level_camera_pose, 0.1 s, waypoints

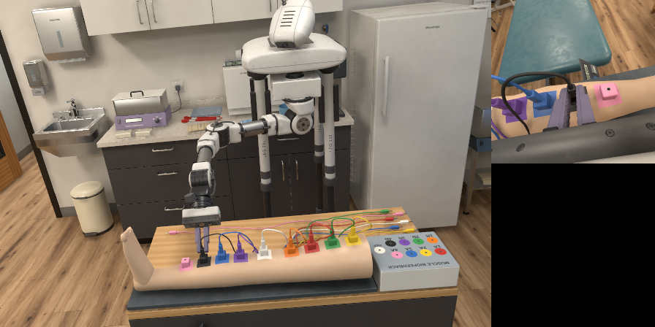R -195 710 972, 1 64 -77, -100 1 -1, 11. Base. Camera 1712, -4 42 91, 100 9 0
R451677493501564423400501499011 B500500500

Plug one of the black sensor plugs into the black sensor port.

R451677493501564423400501500025
